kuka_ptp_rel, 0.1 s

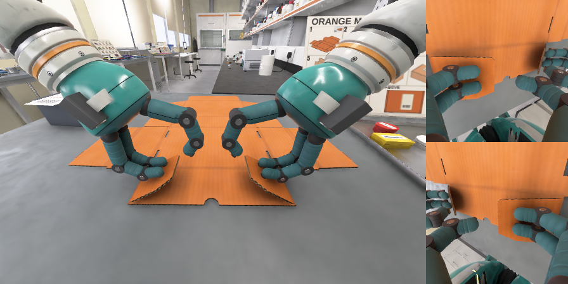R joints 78 66 -79 126 -94 43 -15, 356 -54 42, 1 57 -82, 0 -82 -57, 42, tips 0 -32 129, 12 28 130, -12 27 131. L joints 65 62 -62 125 -96 56 -19, 357 55 43, 0 -56 -83, -2 -83 56, 43, tips 0 32 130, 12 -29 130, -12 -27 131. Torso joints 472. Base. Head 0 34. Camera 196 0 191, 83 0 -56, 0 -100 0

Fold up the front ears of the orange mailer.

R: PTP_REL {A1 -1.49, A2 0.08, A3 0.22, A4 -0.76, A5 1.48, A6 -2.00, A7 -3.00}
R: GRIP(45.0)
R: SET_middle({middle_x 0.0, middle_y 1.7, middle_z 0.2})
L: PTP_REL {A1 -1.49, A2 0.12, A3 0.17, A4 -0.59, A5 0.89, A6 -1.89, A7 -2.17}
L: GRIP(45.9)
L: SET_middle({middle_x 0.0, middle_y -2.2, middle_z -0.5})
